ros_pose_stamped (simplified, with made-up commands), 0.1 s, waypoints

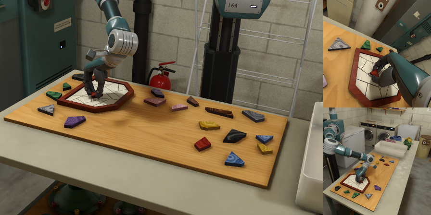R 416 -493 48, 0 -2 -100, -73 -68 2, 16, tips 15 30 125, 24 62 125, 6 62 125, -10 41 60, -22 40 55. Base. Camera 1779 -362 656, -90 6 -43, 3 100 7
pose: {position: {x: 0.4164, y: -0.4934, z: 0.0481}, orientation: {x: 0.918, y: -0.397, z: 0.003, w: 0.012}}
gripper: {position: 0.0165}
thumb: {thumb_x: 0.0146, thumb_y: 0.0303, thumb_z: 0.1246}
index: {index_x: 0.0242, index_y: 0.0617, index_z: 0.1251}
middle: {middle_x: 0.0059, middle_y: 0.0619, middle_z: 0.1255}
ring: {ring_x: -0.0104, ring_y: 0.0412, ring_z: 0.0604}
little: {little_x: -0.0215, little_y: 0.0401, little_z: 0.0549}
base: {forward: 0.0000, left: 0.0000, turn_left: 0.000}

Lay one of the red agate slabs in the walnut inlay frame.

pose: {position: {x: 0.4167, y: -0.4926, z: 0.0421}, orientation: {x: 0.919, y: -0.395, z: 0.004, w: 0.013}}
gripper: {position: 0.0014}
thumb: {thumb_x: 0.0145, thumb_y: 0.0340, thumb_z: 0.1231}
index: {index_x: 0.0237, index_y: 0.0599, index_z: 0.1246}
middle: {middle_x: 0.0059, middle_y: 0.0605, middle_z: 0.1250}
ring: {ring_x: -0.0106, ring_y: 0.0412, ring_z: 0.0604}
little: {little_x: -0.0209, little_y: 0.0406, little_z: 0.0545}
